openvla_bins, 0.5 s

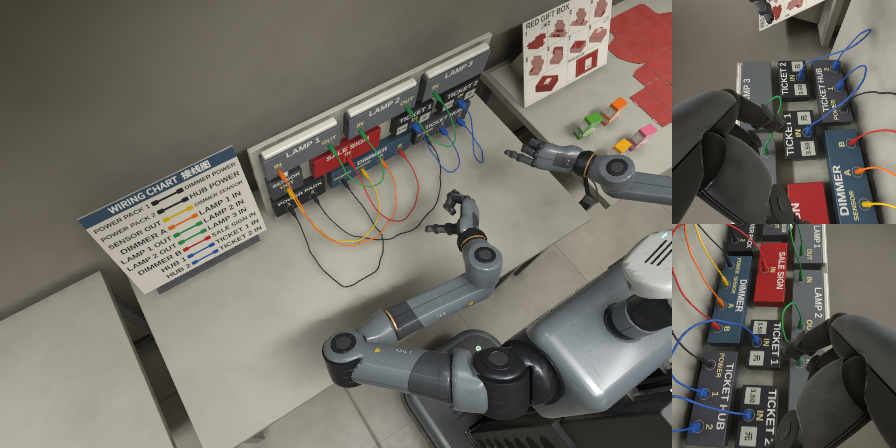R 513 -195 1243, -20 -46 87, -97 -3 -24, 70, tips 17 -13 122, 29 103 125, 6 44 75, -13 40 67. L 266 -37 1171, -60 -24 77, -54 82 -16, 71, tips 17 13 122, 29 -105 124, 6 -44 75, -13 -40 67. Base. Camera 1279, 0 -43 -90

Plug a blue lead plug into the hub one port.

done
